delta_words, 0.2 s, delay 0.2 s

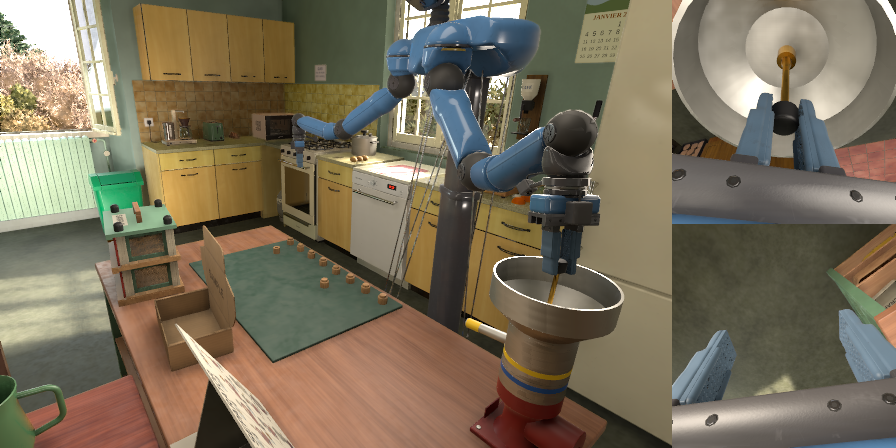R -190 398 2089, 0 100 0, 14 0 -99, 94. L 388 285 603, 2 98 -20, 99 0 10, 22. Base. Camera 1453, 1 34 94, 100 -2 0

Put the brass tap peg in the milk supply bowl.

R right 0 L right 0 tipaway 0 open 18 B500500500
